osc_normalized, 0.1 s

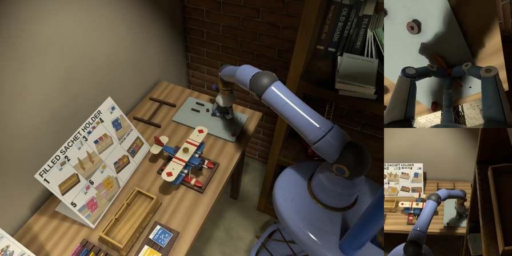R 635 -164 22, -1 0 -100, -72 -69 0, 11, tips 0 -13 132, 16 9 133, -8 4 132. Base. Camera 20 681 1075, 48 -48 -74, -74 -67 -5

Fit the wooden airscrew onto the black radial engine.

[-0.003, 0.005, 0.044, 0.000, 0.000, 0.000, 1.00, 0.000, 0.000, 0.000, 0.000, 0.000, 0.000, 0.000, 0.000, 0.000, 0.000, 0.000, 0.000]
